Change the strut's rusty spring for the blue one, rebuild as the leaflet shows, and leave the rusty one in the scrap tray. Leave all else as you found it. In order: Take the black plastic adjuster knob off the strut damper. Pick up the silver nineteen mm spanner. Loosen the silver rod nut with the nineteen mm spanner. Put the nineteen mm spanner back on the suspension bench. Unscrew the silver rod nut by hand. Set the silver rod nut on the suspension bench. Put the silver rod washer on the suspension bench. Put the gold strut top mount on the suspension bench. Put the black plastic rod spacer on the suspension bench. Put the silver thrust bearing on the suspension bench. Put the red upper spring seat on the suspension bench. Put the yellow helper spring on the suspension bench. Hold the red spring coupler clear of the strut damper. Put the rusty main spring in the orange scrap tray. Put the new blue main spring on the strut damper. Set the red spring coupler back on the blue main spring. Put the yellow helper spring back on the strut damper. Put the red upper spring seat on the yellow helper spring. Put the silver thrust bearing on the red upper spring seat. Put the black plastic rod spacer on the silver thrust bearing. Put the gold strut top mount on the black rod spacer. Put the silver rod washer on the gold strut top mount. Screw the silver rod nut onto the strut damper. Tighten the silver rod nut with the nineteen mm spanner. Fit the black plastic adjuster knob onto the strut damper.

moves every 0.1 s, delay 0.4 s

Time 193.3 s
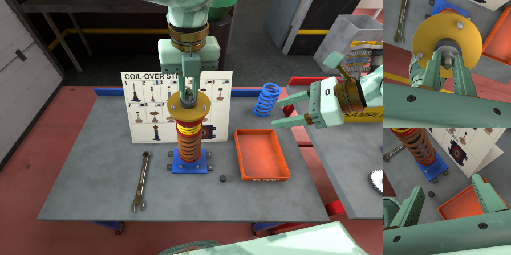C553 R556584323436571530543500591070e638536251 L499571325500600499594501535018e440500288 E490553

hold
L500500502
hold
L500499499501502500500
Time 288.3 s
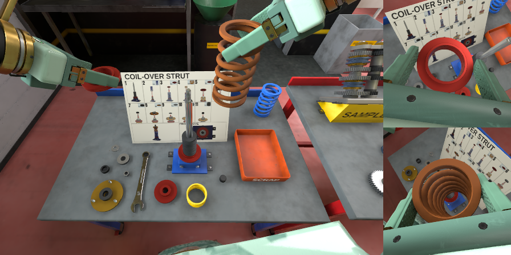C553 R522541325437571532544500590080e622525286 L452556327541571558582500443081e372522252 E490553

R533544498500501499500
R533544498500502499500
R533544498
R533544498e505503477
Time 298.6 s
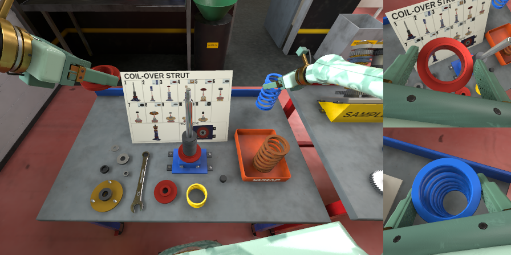C553 R585614395464571560586500552081e613550295 L452555326541571558582500443081e372522252 E490553

R474451478501494500500
R473451477501493500500
R473451477501493500500
R472451477501493501500
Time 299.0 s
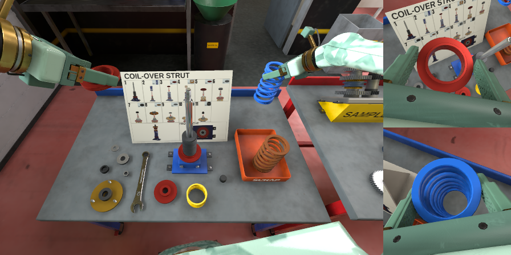C553 R574592384458571556580500560081e622536287 L452555326541571558582500443081e372522252 E490553

R472453476501493501500
R470454475501493500500e501486497
R469455475500493500500e499485500
R467456474500492501500e495484502
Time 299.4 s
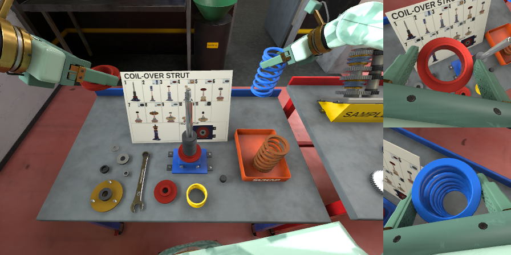C553 R564576376454571553575500566081e624532283 L452555326541571558582500443081e372522252 E490553

R466458473501492501500e496485502
R465460473501493500500e494484504
R464462472501494500500e490483508
R461465471501494500500e489481508
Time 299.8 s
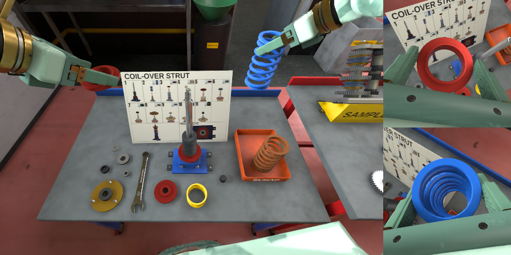C553 R552559366448571547568500573081e625527282 L452556326540571558582500443081e372522252 E490553

R459468470501493501500e487481509
R458472470501493501500e486482510
R458475470501494501500e483481511
R457478469501494500500e482478510
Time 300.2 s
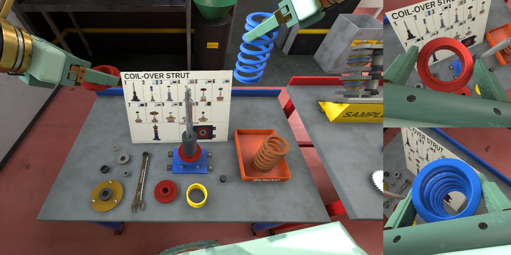C553 R535543353444571542560500580081e621518285 L452556326540571558582500443081e372522252 E490553

R456480468500493500500e478477511
R456480469500493500500
R459482471500494501500
R467487476501495501500
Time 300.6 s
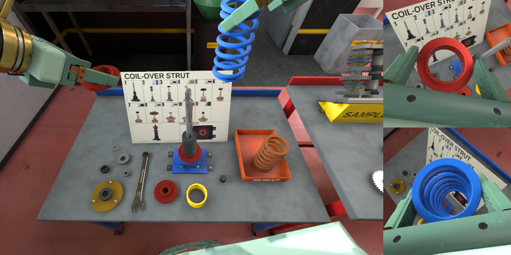C553 R517534341440571537552500585081e614510289 L452556326540571558582500443081e372522252 E490553

R476493481501496501500
R486503488
R494510494500499500500
R499508498
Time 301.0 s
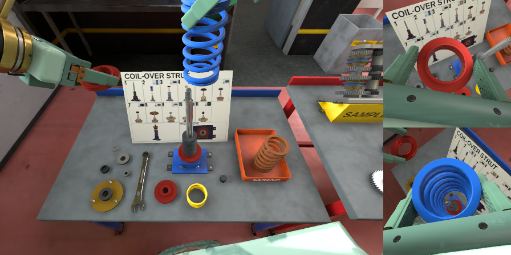C553 R501528330437571531545500589081e606503293 L452556326540571558582500443081e372522252 E490553

hold
R501497498
hold
hold
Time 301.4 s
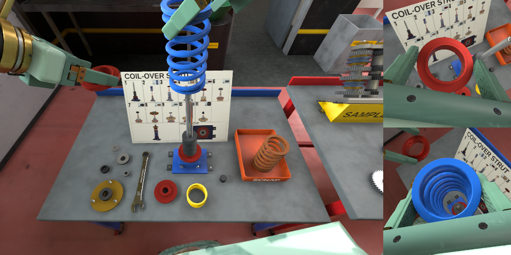C553 R496531326436571530542500591081e601501296 L452556326541571558582500443081e372522252 E490553

hold
R501508499
R501520499
R501534499500500501500
R502543500e503518506
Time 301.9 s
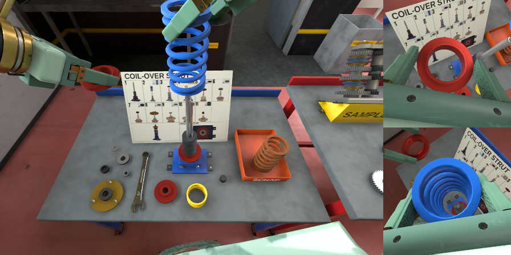C553 R496531326436571530542500591081e601501296 L452556326541571558582500443081e372522252 E490553

R502549499e502520507
R501549499e501521508
R501549498
R502549499
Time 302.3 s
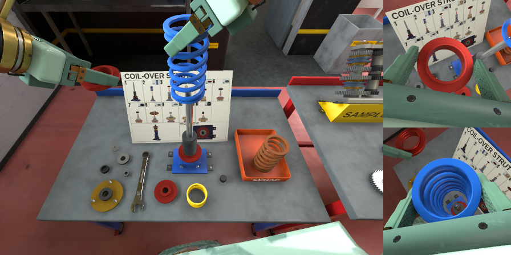C553 R496542327436571530543500590081e603507298 L452556326541571558582500443081e372522252 E490553

R502547499500500500500
R501543499
R501535498
R501529498
